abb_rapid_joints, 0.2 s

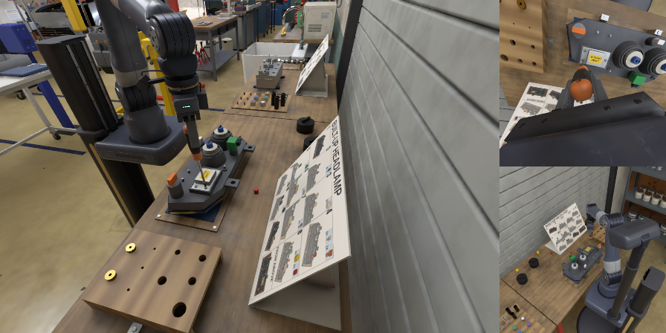R joints 37 22 85 0 73 115, 396 -255 1117, 0 0 -100, -46 89 0, 32. Torso joints 561. Base. Camera 649 -701 1417, -20 76 -63, 97 23 -3
MoveAbsJ [37.3,21.8,84.8,0.0,73.3,115.5], vmax, fine, tool0;
g_MoveTo 31.5;
Set_torso [561.1];
Set_base [0.0,0.0,0.0];

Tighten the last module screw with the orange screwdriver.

MoveAbsJ [37.4,22.0,84.4,0.1,73.5,87.0], vmax, fine, tool0;
g_MoveTo 0.0;
Set_base [0.1,0.2,0.0];
